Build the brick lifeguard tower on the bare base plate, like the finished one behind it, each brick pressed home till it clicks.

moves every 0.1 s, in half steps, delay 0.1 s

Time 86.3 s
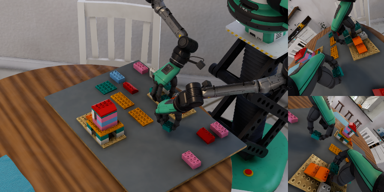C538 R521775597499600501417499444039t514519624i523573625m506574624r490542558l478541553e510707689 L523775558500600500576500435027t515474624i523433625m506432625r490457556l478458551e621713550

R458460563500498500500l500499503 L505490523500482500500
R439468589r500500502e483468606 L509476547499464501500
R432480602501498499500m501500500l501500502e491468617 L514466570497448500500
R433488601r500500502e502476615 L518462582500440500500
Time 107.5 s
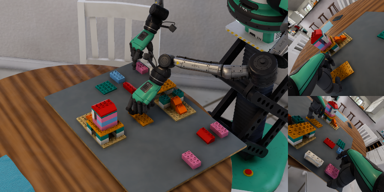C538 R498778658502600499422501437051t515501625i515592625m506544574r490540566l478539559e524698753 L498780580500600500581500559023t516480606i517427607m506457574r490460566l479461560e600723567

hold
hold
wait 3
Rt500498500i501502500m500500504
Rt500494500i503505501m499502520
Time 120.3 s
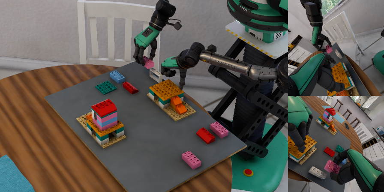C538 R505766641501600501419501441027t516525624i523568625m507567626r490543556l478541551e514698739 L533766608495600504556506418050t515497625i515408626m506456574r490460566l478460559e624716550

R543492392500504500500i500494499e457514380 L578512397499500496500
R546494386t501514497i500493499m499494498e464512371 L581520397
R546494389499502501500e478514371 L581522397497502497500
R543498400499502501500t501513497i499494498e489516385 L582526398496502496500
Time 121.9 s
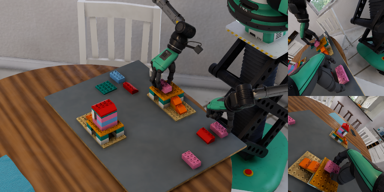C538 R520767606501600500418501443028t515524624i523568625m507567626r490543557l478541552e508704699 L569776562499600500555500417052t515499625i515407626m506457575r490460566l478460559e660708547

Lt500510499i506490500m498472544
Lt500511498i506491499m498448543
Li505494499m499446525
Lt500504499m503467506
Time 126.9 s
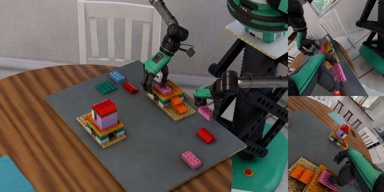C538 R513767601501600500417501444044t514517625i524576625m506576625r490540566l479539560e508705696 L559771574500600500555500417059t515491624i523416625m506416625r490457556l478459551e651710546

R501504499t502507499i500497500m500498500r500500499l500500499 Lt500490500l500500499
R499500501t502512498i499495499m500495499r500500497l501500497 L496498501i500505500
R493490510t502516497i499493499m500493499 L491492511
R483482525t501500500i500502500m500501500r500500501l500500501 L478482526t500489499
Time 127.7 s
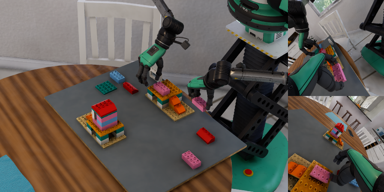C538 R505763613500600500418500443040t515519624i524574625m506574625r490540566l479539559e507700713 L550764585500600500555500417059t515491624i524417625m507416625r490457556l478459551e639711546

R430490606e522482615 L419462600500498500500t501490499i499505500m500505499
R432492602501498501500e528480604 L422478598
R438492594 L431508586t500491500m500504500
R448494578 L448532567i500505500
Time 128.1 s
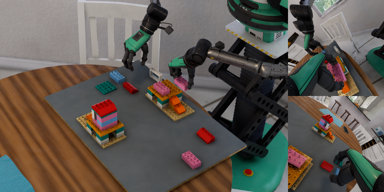C538 R491761634500600500419500442041t515519624i524575625m506574625r490540566l479539559e512696735 L533758605501600500556500417060t515491624i523416625m507416625r490457556l478459551e619713551

R464496555 L471542536t500492500i500504500l501500501
R478498532 L490536513t501491499i500505500
R491498514500500503500 Lt501489499m500505499
L501506499
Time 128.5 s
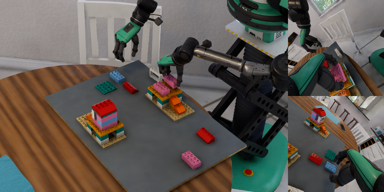C538 R484761644500600500419500442041t515519624i524575625m506574625r490540566l479539559e516695742 L528765612501600500556500417060t515491624i524416625m507416626r490457556l479459551e614717554

R500500500500500500500 Lt500490500i499505500
Lt500491500m499504499
Lt500492500
L499500499t501491500
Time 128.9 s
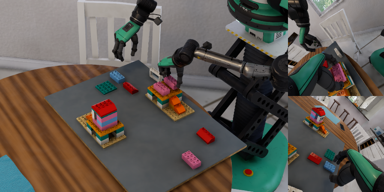C538 R484761645499600500419500442041t515519624i524575625m506574625r490540566l479539559e516695742 L528766612500600500556500417060t515491624i523417625m506416625r490457556l479459551e615717554

L490504498t501489500m500505500
L483508497499498501500t501487500i500506500
L486512497t500487499m500506499
L493510496t500486499i500508500m500507499
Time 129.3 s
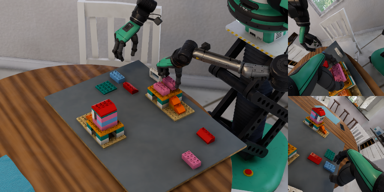C538 R484761644499600500419500442041t515519624i524575625m506574625r490540566l479539559e516695742 L526767611500600500557500418059t515490625i523416625m506416626r490457556l479459551e613717555

L496506496t500484498
L497502497t500486499
L497502500t500487499i499507499
L497502500t500488499m500506499
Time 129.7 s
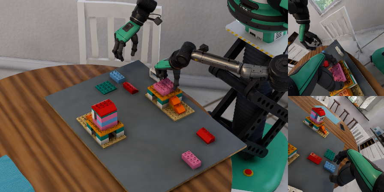C538 R484760644499600500419500442041t515519624i524575625m506574625r490540566l479539559e516695742 L525768611500600500557500418059t515490624i524417626m506416625r490457556l479459551e613718556

Lt500489499i499506499m500505499
L500502497t500490499i500505500
L503502497i500504500m500504499
Lt501491500m500503500
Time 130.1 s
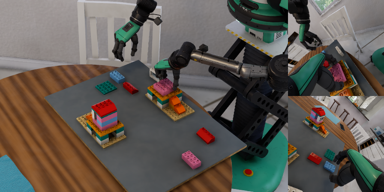C538 R484761644499600500419500442041t515519624i524575625m506574625r490540566l479539559e516695742 L524768611500600500557500418059t515491624i523417625m506417625r490457556l479459551e613718556

Lt500492500m500504500
L501502501
Lt500491500i499506500m500505500
L501504501t500490499i499507500m500506499
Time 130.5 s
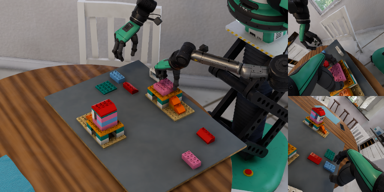C538 R484761644499600500419500442041t515519624i524575625m506574625r490540566l479539559e516695742 L524768610500600500557500418060t515490624i524416625m506416625r490457556l479459551e613718556

L501506501t500489499e501496499
L503508500
L503508500t500489500i500506500
Lt500490500m500504500
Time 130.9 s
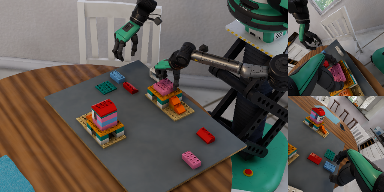C538 R484760644499600500419500442041t515519624i524575625m506574625r490540566l479539559e516695742 L525768610499600500557500418059t515490624i523416625m506416625r490457556l479459551e613717555

Lt500491500i500505500
Lt500490500
Lt500494500i500504500m500503500
L500502500500500500500t500499500i500501500m500501500
L500500500t500501500i500499500m500499500
L500498500t500501500i500499500
Lt500502500i500498500m500498500
L500494500t500503500i500497500m500497500
L500488500t500505500i500495500m500495500r500501502l500501502
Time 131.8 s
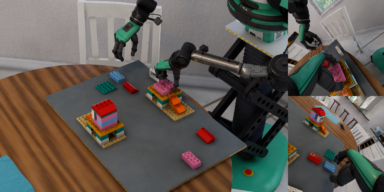C538 R484761644499600500419500442041t515519624i524575625m506574625r490540566l479539559e516695742 L525768610499600500557500418065t515494624i523413625m506414625r490457556l479459551e613717555

L499476501t500503500r500502504l500501504
L494466508r500501503l500501503
L480460531500498500500r500503504l501501505
L468470548r500502504
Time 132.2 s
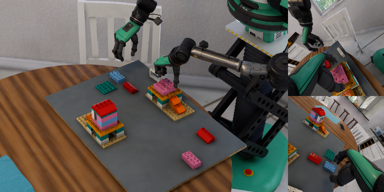C538 R484760644499600500419500442041t515519624i524575625m506574625r490540566l479539559e516695742 L523762613499600500557500418072t515496624i523410625m506410625r490459561l478460556e610715556

L468498545l500501504
L477520531500498500500r500500502l500500502
L490528515r500500502
R501498499 L497528503
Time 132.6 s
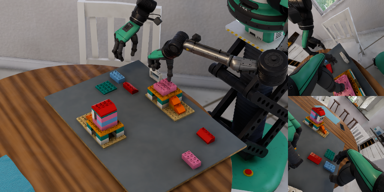C538 R483761645499600500419500442041t515519624i524575625m506574625r490540566l479539559e516695742 L518764620500600500558500419072t515497624i523410625m506410625r490461565l478461559e604716560

L501542499r500499501e501512504
L501550501r500499501e501514504
L503548500
L506546494t501496501
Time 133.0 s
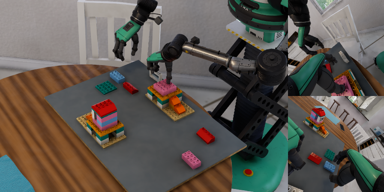C538 R484760645499600500419499442041t515519624i524575625m506574625r490540566l479539559e516695742 L517767621500600498559498419076t513500624i523410625m506410625r490460566l479461559e603716561

Lt502495501
Lt503494501
L506536494t503493501
L504514499506500503500t503492501
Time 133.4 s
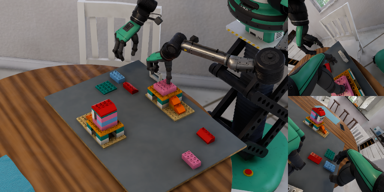C538 R484760645499600500419499442041t515519624i524575625m506574625r490540566l479539559e516695742 L517767620501600496559496419076t514500624i523410625m506410625r490460566l479461559e602715561

R494504497 L503492500503500503500t502496501i501504500m500504500
R486518494500498500500 L501474496504498504500t502498501i501510500m500510500
R477536494500496500500 L505458479504490504500i500512500m500512500
R465562489501496499500 L515458441503472503500t500501500i500512500m500512500
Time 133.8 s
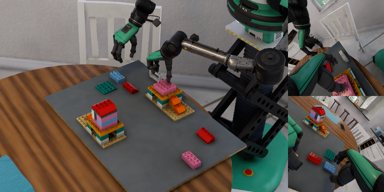C538 R481764644499600500419500441041t515519624i524575625m506574625r490540566l479539559e515697741 L518763619501600496561496421064t515497625i524419625m506419625r490460566l479461559e603714559

R456576486501494499500 L524468401504454501500t500490500i499502500m500501500r500500499
R461566488 L530488376504442501500t500500499i500499500m500499500r499500500e589482448
R473544492 L535504366503438500500t500497500i500502500m500502500r500500501
R489520497 L534512365500438500500t500495500r500500501
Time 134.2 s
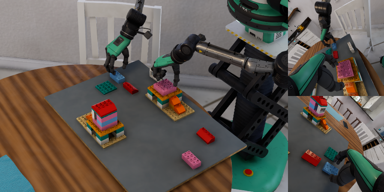C538 R474777642501600501421501439041t515519624i524575625m506574625r490540566l479539559e513701735 L523759596501600498586498448057t515494624i524422625m506422625r490460566l479461559e620711550

L535518366500438500500t500488500
L532524366500438500500t500492500
L532528366501438501500t501482498i499510499m500509498r500500498l500500499
R500500500500498500500 L532530366500440500500t500498500i500501500m500501500r500500499l500501500
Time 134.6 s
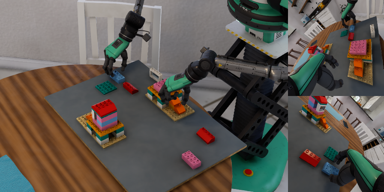C538 R473778642500600501421501439041t515519624i524575625m506574625r490540566l479539559e513701735 L530764568501600499600499490039t515481624i523428625m506427625r490460566l479461559e636710546

L532530366499440501500t500499500i500498500m500498500e545494495
L532534369499440501500r500500501e535494496
L532534372499440501500t500501500l501500500
L529534380500444500500
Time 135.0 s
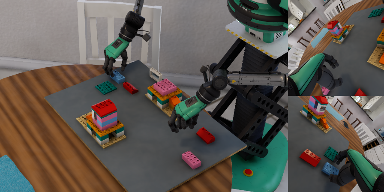C538 R473778642500600501422501438041t515519624i524575625m506574625r490540566l479539559e513701735 L537771541500600500595500532039t515480624i523426625m506426625r490460566l479461559e644710545

L524530396499452501500
L517522425499466501500
L511512456499480501500
L503504483500490500500
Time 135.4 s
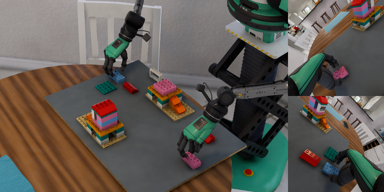C538 R473778641500600501422501438041t515519624i524575625m506574625r490540566l479539559e513701735 L541775524500600500583500556040t515480624i523426625m506425625r490460566l479461559e645711546

hold
hold
hold
R501518501500502500500 L500522500
